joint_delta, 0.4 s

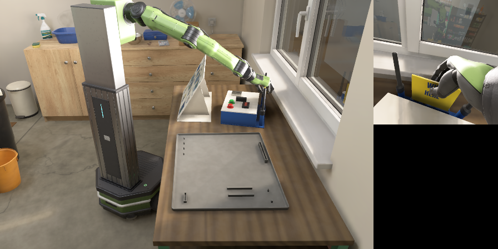R joints -40 76 43 7 140, 256 -825 156, 43 -6 -90, 24 -96 17, 20, tips 15 29 125, 24 65 125, 6 64 125, -10 40 66. Torso joints 782. Base. Camera -1277 -1241 825, 75 45 -49, 50 -86 -2

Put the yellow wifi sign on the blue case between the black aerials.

R503497500499495501t500500500i500500500m500500500r500500500 T540 B500500500
